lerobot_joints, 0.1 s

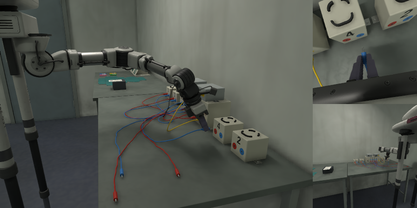R joints -21 92 101 86 -69 -68 -65, 866 -222 896, 42 -5 -90, -11 -99 0, 10. Torso joints 678. Base. Camera 471 -944 1239, 25 93 -29, 97 -26 -1
{"j1.pos": -20.5, "j2.pos": 91.6, "j3.pos": 100.6, "j4.pos": 85.7, "j5.pos": -69.3, "j6.pos": -67.6, "j7.pos": -65.1, "grip.pos": 9, "t1.pos": 677.9, "forward.pos": 0.0, "left.pos": 0.0, "turn_left.pos": 0.0}

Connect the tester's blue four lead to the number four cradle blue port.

{"j1.pos": -18.2, "j2.pos": 90.4, "j3.pos": 102.7, "j4.pos": 81.3, "j5.pos": -68.5, "j6.pos": -66.5, "j7.pos": -68.1, "grip.pos": 0, "t1.pos": 676.9, "forward.pos": 0.2, "left.pos": 0.0, "turn_left.pos": 0.0}
